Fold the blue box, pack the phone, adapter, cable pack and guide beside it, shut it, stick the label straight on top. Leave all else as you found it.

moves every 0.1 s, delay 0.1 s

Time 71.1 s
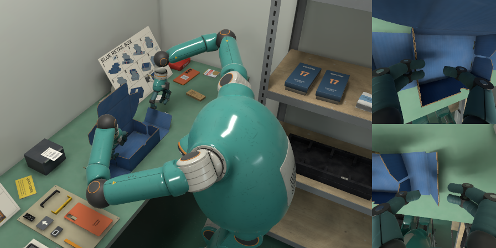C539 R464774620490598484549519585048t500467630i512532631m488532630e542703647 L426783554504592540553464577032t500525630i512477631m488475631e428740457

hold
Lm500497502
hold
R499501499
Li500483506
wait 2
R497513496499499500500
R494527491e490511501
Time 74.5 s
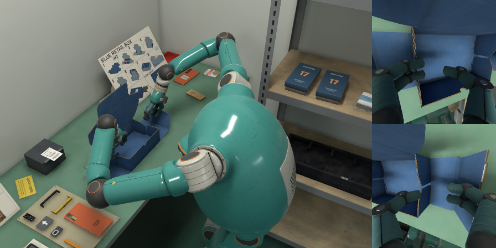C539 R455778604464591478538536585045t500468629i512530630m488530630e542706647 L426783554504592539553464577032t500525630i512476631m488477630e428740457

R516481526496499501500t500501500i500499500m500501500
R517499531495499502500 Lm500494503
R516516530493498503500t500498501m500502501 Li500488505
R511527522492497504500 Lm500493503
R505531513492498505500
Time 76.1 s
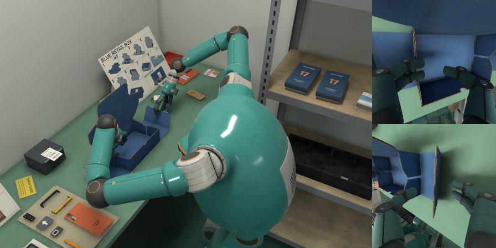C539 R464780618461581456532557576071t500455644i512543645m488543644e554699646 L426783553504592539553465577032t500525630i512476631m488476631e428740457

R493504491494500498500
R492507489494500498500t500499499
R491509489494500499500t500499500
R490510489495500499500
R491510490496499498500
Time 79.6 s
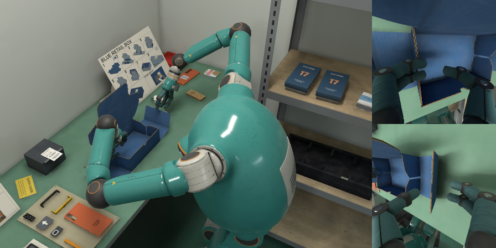C539 R466777621459583463532551580051t500466635i512535638m488531633e557694644 L426783554504592540553464577029t500525630i512479631m488478630e428741457

R499504501500500500500i500497498
Rt500505503i500494498m500493497 Li500486504
Rt500494505i500498500m500499500
Rt500498501i500498499m500498500
Rt500499497i500501500m500502501 Lm500493503
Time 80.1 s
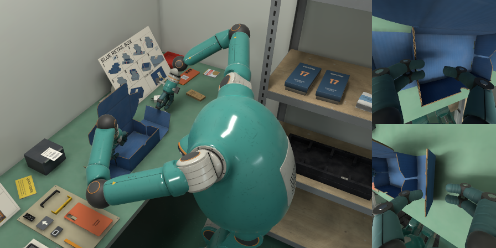C539 R466779621459583462532552579039t500471632i512528630m488527629e556696645 L426783554504592539553464577032t500525629i512476630m488476630e428740457

Rt500500496i500503500m500504500
R499501498499500499500t500495504i500512511m500512511 Li500489505
R497501496496500499500t500487513i500514515m500514515
R496501494494499499500t500485515i500512513m500512513
R495502492493499498500i500507507m500506507 Lm500494503
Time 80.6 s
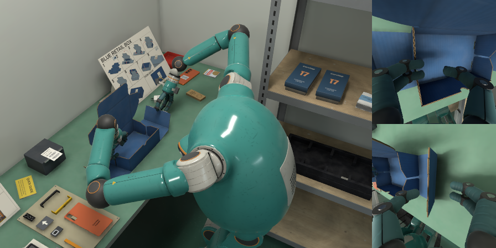C539 R465780620459582459532555577063t500461639i512541642m488541642e555696645 L426783553504592539553464577033t500525630i512475630m488476630e428740457

R494503490493499497500i500506503m500506503 Li500490506
R492505489493499498500m500504502
R491508488493500498500 Lm500495503
R489511487493500498500t500498499e485514503
R489512487494500498500 Li500490506
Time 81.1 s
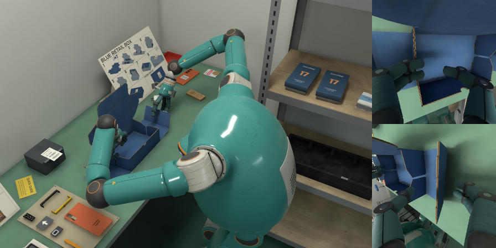C539 R462782613463577448534563570078t500453646i512548646m488548647e551702647 L426783553504592539553465577032t500525630i512476631m488475630e428740457

R489511488495500499500
R490509486
R489506483500500501500
R490501482501500503500
R492496483502500505500
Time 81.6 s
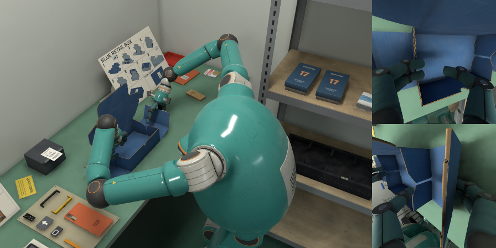C539 R456786605464574444533567567081t500451645i512549646m488548647e544709648 L426783553504592539553465577032t500525630i512476631m488475630e428740457

R493492485503500506500 Lm500496503
R493491486504500506500i500498501
R494490485503500506500 Li500490505
R494489485502500506500
R494490486501499507500i500496500
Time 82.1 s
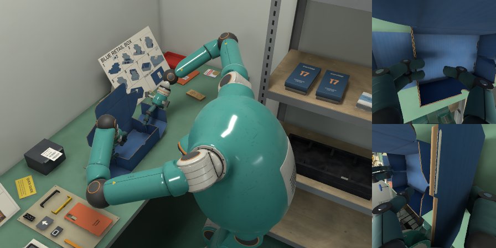C539 R453781596455573448526566570081t500451645i512550647m488548647e544707647 L426783553504592539553465577032t500525630i512476631m488476630e428740457

R494492487501499507500
R494493488501499506500i500495500
R494495488501499506500i500493500 Lm500496503
R494497490i500490501 Li500492505
R495498493i500486501m500495500
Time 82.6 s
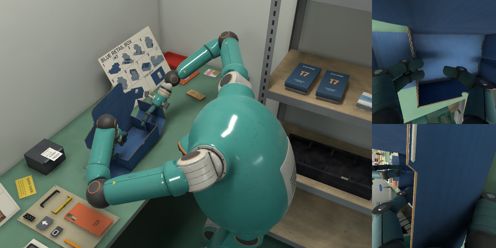C539 R451777591448569449518567572087t500451645i512557645m488553646e544706647 L426783553504592539553465578033t500525630i512474631m488476631e428740457

Ri500483501m500492500 Li500494506
Ri500481501
R496501495499499503500i500479501m500490501
Ri500477501m500489501 Li500494506
Ri500476501m500488501
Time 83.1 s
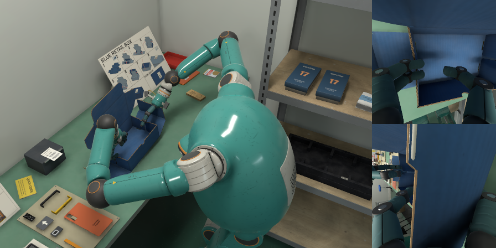C539 R451777591448569450518566573087t500451645i512557645m488553646e544705647 L426783553504592539552465578032t500525630i512475631m488476631e428740457

Ri500474501m500487501
Ri500473501m500487501
R495500493498499503500i500472500m500487501
R495500493i500472500m500487501 Lm500497502
Ri500471499 Li500491505
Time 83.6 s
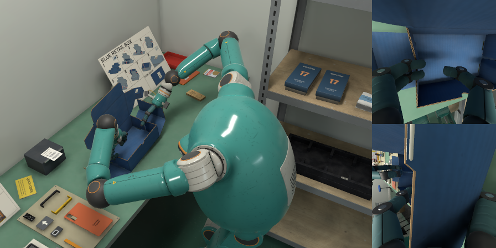C539 R451777591448570450519566573084t500451645i512554646m488550646e544705647 L426783553504592539553465577031t500525630i512477631m488475631e428740457

Ri500471499m500487500
Ri500470499 Li500490506
Ri500470499
Ri500469498
Ri500469498 Lm500498502
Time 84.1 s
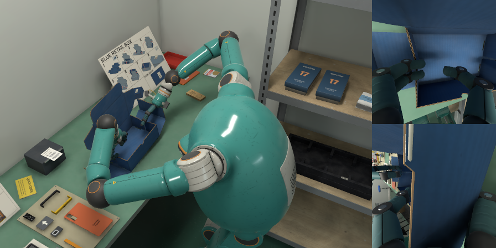C539 R451777592448570451519566573082t500451645i512552646m488548646e544705647 L426783553504592539553465577031t500525630i512477631m488475631e428740457

R495501492498498503500 Li500490506
R497502495498498501500i500468497
R498504499498499499500
R500506503497499497500i500470497m500492500 Li500489506m500497501
R502507507497499496500m500495500
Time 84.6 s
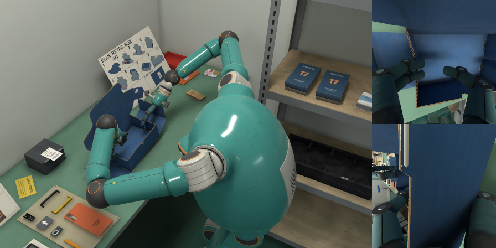C539 R452778593450571451522565573075t500451645i512544647m488542647e544705647 L426783553503592539553465577031t500525630i512477630m488476631e428740457

R503506511497499494500i500478497m500499500
R503504515497499494500i500484497m500505500 L502515502m500498501
R505502517496499495500i500492498m500508500 L503515504
R507500519497500496500t500502500i500498499m500508500 L504515505
R507498518498500497500i500503500m500506500 L504515505
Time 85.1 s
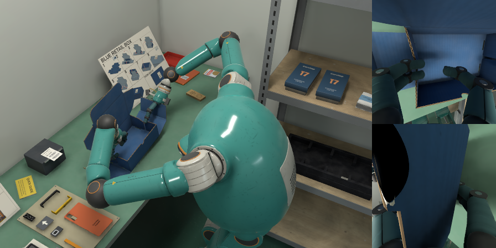C539 R455780600457573447528566570069t500449645i512528646m488543647e546706647 L426783554504592539553465577032t500525630i512476630m488476630e428740457

R505498513i500507501 L503515504
Ri500509501
Ri500509500
R499501501i500509500
Ri500508500 L501514500
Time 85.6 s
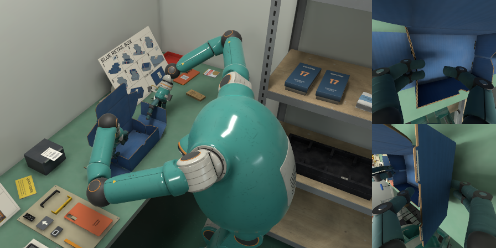C539 R457779604459573446529567569076t500451645i512540647m488548647e548704647 L427783555504592539553465577031t500525630i512477630m488477630e428740459

R499501500500500499500i500506500 Lm500497502
Ri500504499 Li500488506
hold
R498497498500500501500
R496490493501500502500 Li500487506
